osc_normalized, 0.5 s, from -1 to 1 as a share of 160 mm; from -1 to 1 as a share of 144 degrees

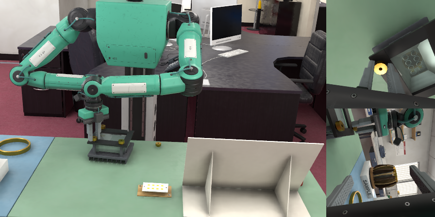R 319 -168 180, 100 0 0, 0 0 100, 110. L 544 -62 104, 0 0 -100, -74 67 -1, 24. Base. Camera 2004 375 805, -93 -11 -35, -13 99 4

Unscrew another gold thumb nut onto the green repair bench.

[0.000, 0.000, 0.000, 0.000, 0.000, 0.000, -1.00, -0.006, 0.000, 0.001, 0.000, 0.003, 0.273, 1.00, 0.000, 0.000, 0.000]
